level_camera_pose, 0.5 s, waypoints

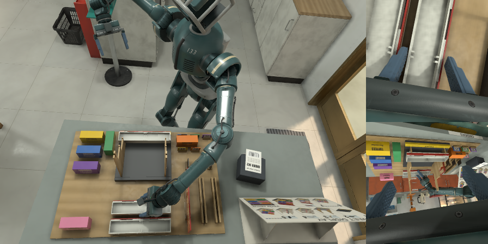R -258 765 884, 33 72 -62, 88 0 47, 110. L -81 1045 235, -53 85 -2, -4 0 100, 62. Base. Camera 1086, 7 84 54, 100 -9 0
R435691471533572438588500547110 L480761309447585498496500600062 B500500500

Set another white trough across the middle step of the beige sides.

L480763309447584498496500600022
